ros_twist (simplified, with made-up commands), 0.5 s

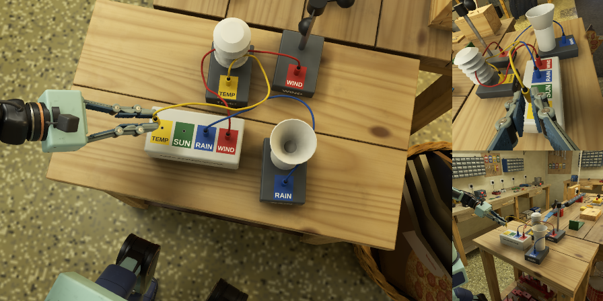R 407 163 134, 52 -67 -53, -82 -57 -8, 12. Base. Camera 255 -83 1025, 19 10 -98, 46 -89 0

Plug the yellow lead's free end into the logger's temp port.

twist: {linear: {x: -0.001, y: -0.002, z: -0.014}, angular: {x: 0.00, y: 0.00, z: 0.00}}
gripper: {position: 0.000}
cmd_vel: {linear: {x: 0.000, y: 0.000}, angular: {z: 0.000}}
